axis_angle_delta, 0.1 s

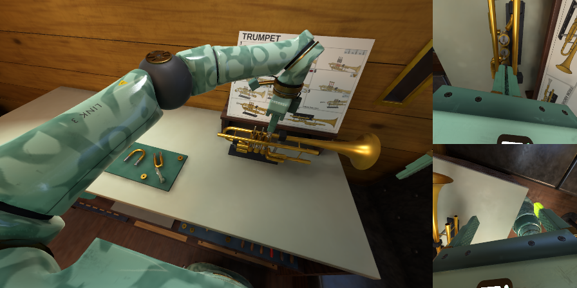R 361 -360 240, -1 0 -100, -87 -50 1, 110. L 544 -59 199, 0 1 -100, 97 -26 0, 3. Base. Head 15 48. Camera 146 20 523, 65 17 -74, 26 -97 0

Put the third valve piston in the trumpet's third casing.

right position: 0.0 0.0 0.0
left position: 0.0 -0.1 -1.2; rotation: -0.35 -0.88 -0.33 0.1; gripper: 0.0
base: 0.0 0.0 0.0
head: -0.2 0.0
